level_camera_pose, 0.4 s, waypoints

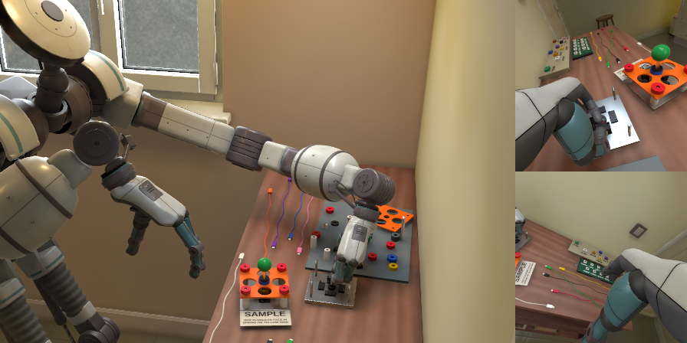R -170 740 1108, 0 100 0, 92 0 -40, 119, tips 21 -14 152, 30 130 154, 6 130 155. L 206 1028 1444, -27 96 11, 12 -8 99, 3, tips 25 -40 134, 27 -71 136, 9 -56 79. Base. Camera 1059, 0 45 89, 100 -1 0
R457685527500600500592500460119t500500500i500500500m500500500 L551757611473596511512492599003t500500500i500500500m500500500 B500500500

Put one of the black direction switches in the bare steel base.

L551756611473596511512492599000t501495498i501503498m500501500
